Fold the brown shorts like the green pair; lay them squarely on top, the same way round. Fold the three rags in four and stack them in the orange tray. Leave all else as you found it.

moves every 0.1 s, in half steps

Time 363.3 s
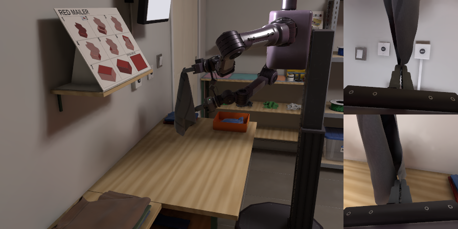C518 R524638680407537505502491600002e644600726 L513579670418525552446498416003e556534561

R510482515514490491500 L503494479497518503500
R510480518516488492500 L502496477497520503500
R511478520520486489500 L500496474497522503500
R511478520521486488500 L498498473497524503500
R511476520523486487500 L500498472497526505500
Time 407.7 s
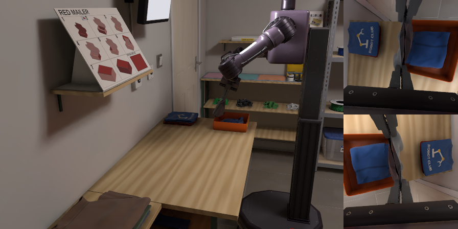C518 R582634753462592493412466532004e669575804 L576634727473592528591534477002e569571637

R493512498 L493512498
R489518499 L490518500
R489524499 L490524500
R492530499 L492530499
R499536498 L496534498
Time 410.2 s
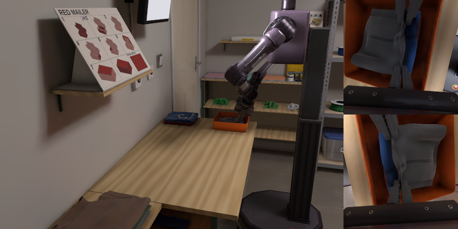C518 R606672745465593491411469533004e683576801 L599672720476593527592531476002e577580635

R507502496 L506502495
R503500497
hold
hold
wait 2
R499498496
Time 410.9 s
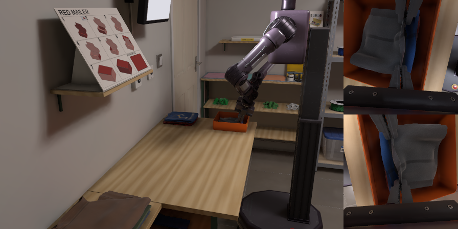C518 R606673745465593491411469533004e684576801 L600673720476593527592530476002e577580635

hold
hold
hold
R502500496499500496516 L503498497499500496518
R505500496498500491520 L503498497499500493522
R506498498498500491500 L505498496498500491500
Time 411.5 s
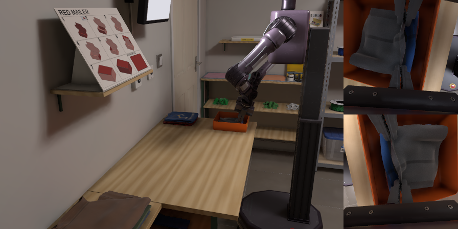C518 R606673744467594491410471533004e683576801 L600673720478594526593528476002e578580634

R507496496498500491500 L509498495498500491500
R511496494498500491500 L510498497496500493500
R509498495498502491500 L510498497496500493500
R509498495497500490500 L510496497497500490500
R509496495495500488500 L511496494497500487500
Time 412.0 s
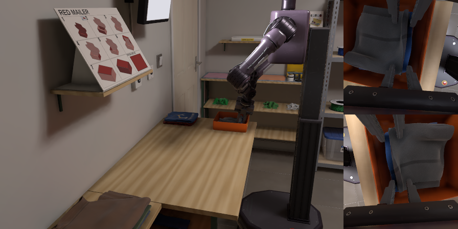C518 R608672744476596488408481534024e682578800 L602672719487596524595519475024e580582633

R509494495496500485500 L509492495496500485500
R507488496497500487500 L506488495495500488500
R506476498498500491500 L505476496498500491500e494496502
R505464496499500496503 L503462497
R503458497 L502456499499500498500
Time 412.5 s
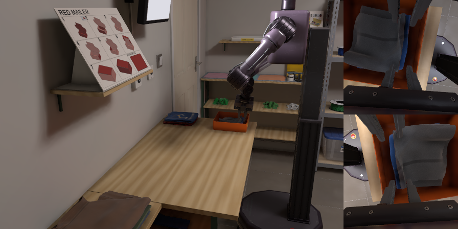C518 R610667743485598485406491534024e680579799 L604667718496598521596509475024e579582633

R503456500500500497505 L502458496497500500503
R503460503505498496500 L498462494494502499500
R501464507509498495503 L492468491490502500500
R500468516509498495500 L487472485488502502500
R501470523509498495503 L482474478490502500500e480478517
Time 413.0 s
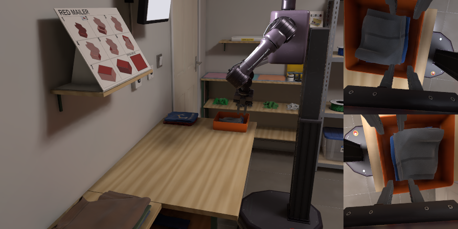C518 R610656746488599490406492533032e677578800 L602657716496599515596508473027e578581636

R504472530511498494500 L476476474490502500500e467464514
R503472532511498494500e472490513 L471478472488502502500e463460512
R502476534509498495500e469480523 L470480470490502500500e465460508
R501480536507498496504e472474526 L471484472491502502503e468460503
R501484530506500495500e477474522 L473490473493500501500e473460502
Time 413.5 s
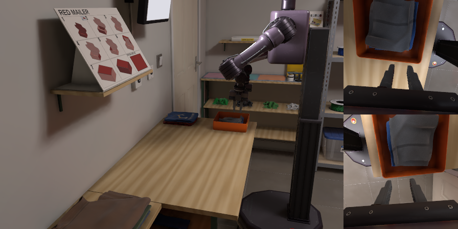C518 R610650755493600498405494530039e671574805 L594651709495600506595506471027e569571638

R503486526505500496500e480474519 L478492477493500501500e477462501
R504490520506498498500e484480516 L483494480e483470501
R503494513e488486510 L489494486497502500500e487478500
R501496504 L494496492e493488501
hold
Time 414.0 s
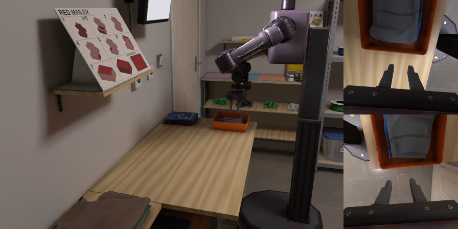C518 R610647761495600501405495530039e667569809 L589650705495600502595505470030e565564638

hold
hold
R496500493 L498498488
R487502485500500500503e474508493 L494496477500500500504e492482484
R478502477e458510493 L488492466e485464476
R471504472500500500505e449512488 L484490459500500500508e485462469
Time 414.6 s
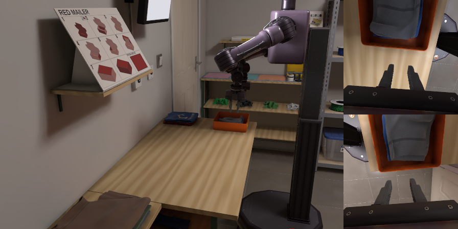C518 R607648758495600501405495530042e663570808 L588649701495600502595505470030e563560635

R465506464500500497500e438510484 L481490446e489470452
R463508458e428508482 L481488436499500498511e501474435
R460512455e427504480 L480488431e505476428
R459514453500500500504e425500479 L478488430502500499504e513474425
R461514452499500498500e426496473 L478488430
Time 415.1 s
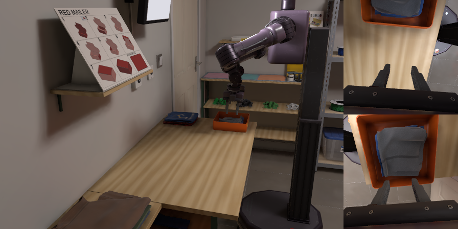C518 R596651747496600501405496530048e644572803 L581646684496600502595504470046e564552617

R461516452e427492472 L478488430499500498505
R463518452499500498500e429490468 L481488430
R465520454e432488465 L482488432499500498504
R466524456499500498500e434486461 L484490430499500496500
R467526457e444494458 L485490429499500496503
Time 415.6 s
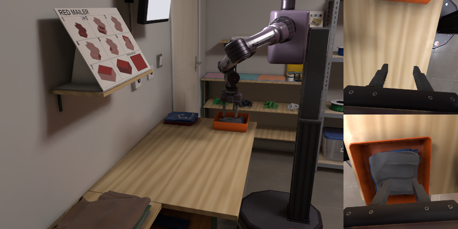C518 R585657734499600501405499530048e625569794 L576643665499600501595502470055e571544596

R471524462499500498500 L487490438
R478520467499500498503 L491492448
R485516476 L492494462499500498500
R492512484 L495496475
R496514493 L498496488
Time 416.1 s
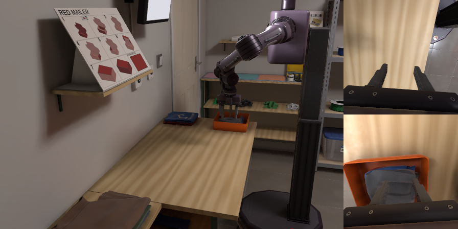C518 R579663726500600500405500530051e618571785 L572641651500600501595500470058e580539585

R499518498 L502498499498500501503
R501520502500500500500
R503522500
R503524500
R503524500
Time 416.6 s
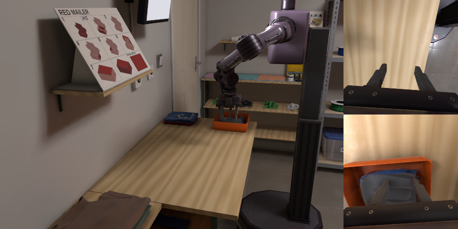C518 R579668725500600500405500530051e618573783 L572641651500600500595500470061e580539585

R503524500
R503522500500500500497
R501520502500500500496
R501516502498500501509
R503512500
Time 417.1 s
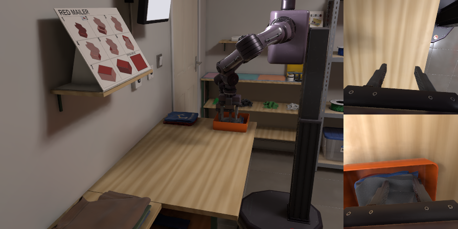C518 R579675725500600500404500530051e619575781 L572641651500600500595500470061e580539585

R504508502 L503498500
R504502505
R505498509
hold
hold
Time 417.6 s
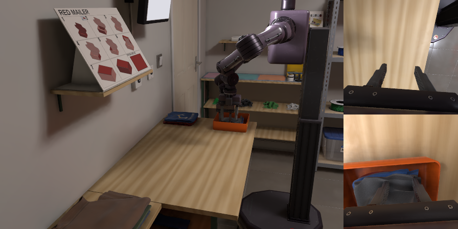C518 R579676726500600500405500530050e619575782 L572641651500600500595500470061e580539585

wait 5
R504500505 L504498505
L502498506
hold
hold
hold
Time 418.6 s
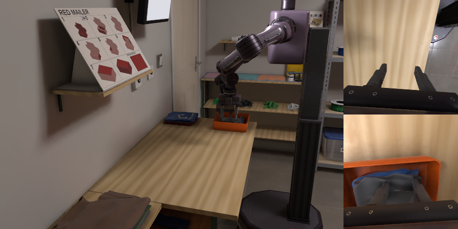C518 R579676727500600500405500530050e620575782 L572641652500600500595500470061e580540585

R505496509
R508494519
R510492525
R510492525
R510492525
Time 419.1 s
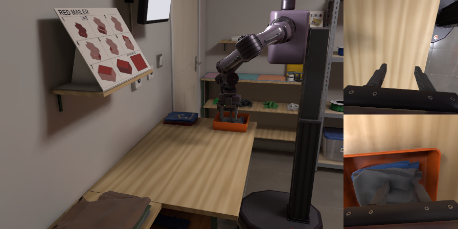C518 R581675731500600500404500530050e622574786 L572641652500600500595500470061e580540585

R510494525
R510496525
R510498525
R510498525
R510498525
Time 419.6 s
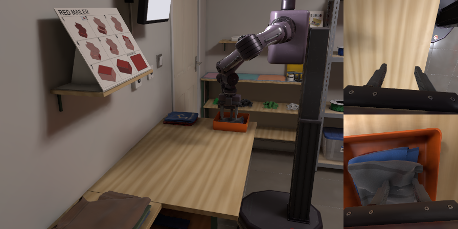C518 R583674737500600500405500530050e625572792 L572641652500600500595500470061e580540585

R510498528
R510498525
R510500525
R510500525e505490512
R509500524
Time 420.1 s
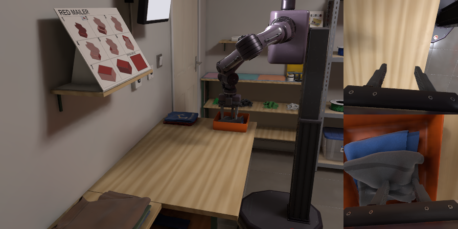C518 R586674745500600500404500530050e629570796 L572641652500600500595500470061e580539585

R508496519
R512488521 L503500500
R512476521
R514464520
R516456513
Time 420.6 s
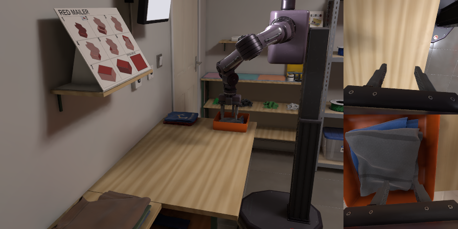C518 R588669751500600500405500530050e633566802 L572641652500600500595500470061e580540585

R516450507
R515448503502500499503
R519450505
R521454506500500500504
R525460511
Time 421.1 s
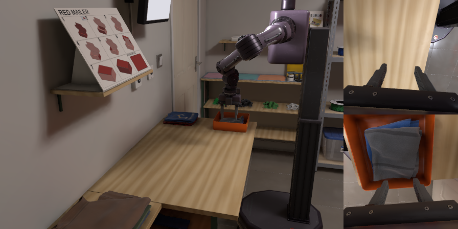C518 R593655752500600500405500530054e636561807 L572641652500600500595500470061e580540585

R530464514
R527470514
R523476512
R519482510
R513488510
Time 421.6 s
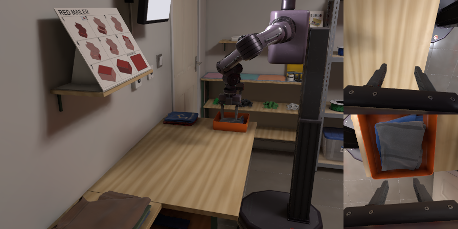C518 R599648756500600500405500530054e642557812 L572641652500600500595500470061e580540585

R508494504
hold
hold
hold
hold
R512494508500502500503
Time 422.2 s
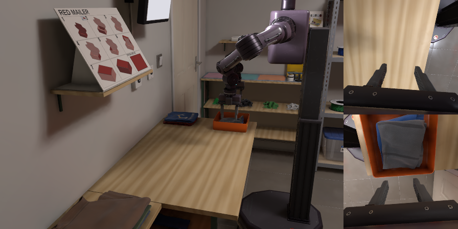C518 R600647756500600500405500530054e643556812 L572641652500600500595500470061e580540585

R524488516500504500504
R536482525500504500500
R548478533500506500506
R553474536500506500500
R553474536500506500500
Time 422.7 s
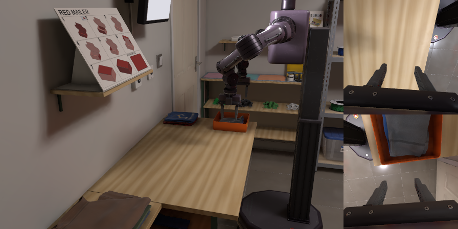C518 R612641765500600500406500535060e655550817 L572641652500600500595500470061e580540585

R548478533500506500500
R541482528500504500500
R531484521500504500500
R521488513500502500503
R511494507
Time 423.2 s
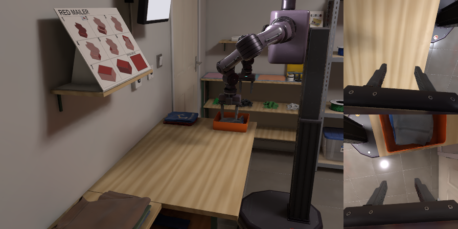C518 R620637771500600500407500538060e668542820 L572641652500600500595500470061e580540585

hold
R502500499
hold
hold
hold
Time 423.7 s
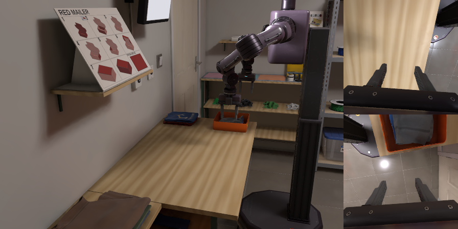C518 R620637771500600500407500538063e669541820 L572641652500600500595500470061e580540585

hold
hold
hold
R502500499
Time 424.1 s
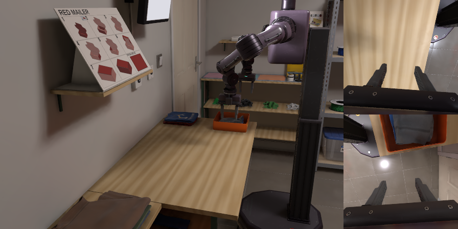C518 R620637771500600500407500538063e669542820 L572641652500600500595500470061e580540585

hold
hold
hold
hold
hold
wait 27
done
